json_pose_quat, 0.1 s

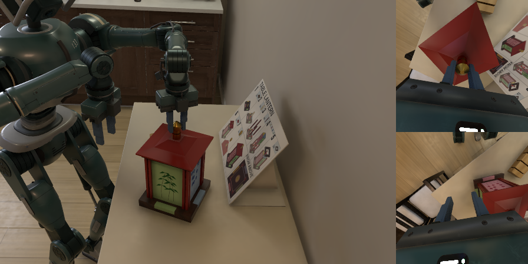R 410 -147 318, -1 1 -100, -13 99 2, 44. L 528 25 288, 1 0 -100, 61 79 1, 28. Base. Camera 981 -742 895, -37 73 -57, 88 48 5
{"right": {"position": [0.410, -0.147, 0.318], "rotation": [0.003, 0.064, -0.998, -0.007], "gripper": 0.044}, "left": {"position": [0.528, 0.025, 0.288], "rotation": [0.003, 0.320, 0.947, 0.004], "gripper": 0.028}, "base": [0.000, 0.000, 0.000]}

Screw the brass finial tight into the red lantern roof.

{"left": {"position": [0.528, 0.026, 0.286], "rotation": [-0.001, 0.314, 0.949, 0.010], "gripper": 0.038}}
